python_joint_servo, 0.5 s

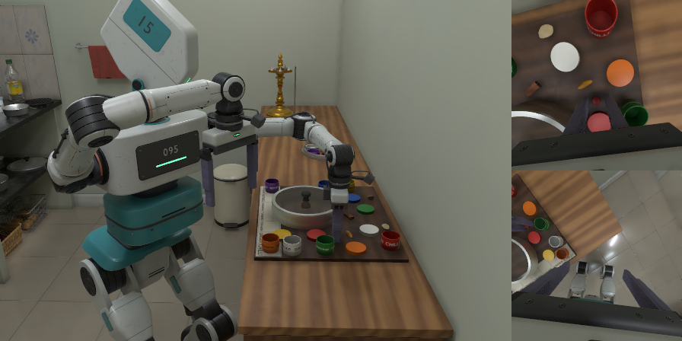R joints 127 9 -93 88 -54 94 -101, 372 18 1024, 0 0 -100, 0 -100 0, 128. L joints 80 66 -81 100 -94 90 -109, 453 366 786, 0 0 -100, 61 -79 0, 38. Torso joints 242. Base. Camera 1118 -648 1491, -65 66 -38, 71 70 -1
right.servo_j([2.213, 0.164, -1.630, 1.538, -0.940, 1.638, -1.764])
right.gripper.move(0.128)
left.servo_j([1.391, 1.154, -1.411, 1.751, -1.644, 1.577, -1.896])
left.gripper.move(0.038)
torso.move(0.242)
base.move(0.000, 0.000, 0.000)

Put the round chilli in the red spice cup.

left.servo_j([1.390, 1.156, -1.412, 1.751, -1.644, 1.575, -1.898])
left.gripper.move(0.017)
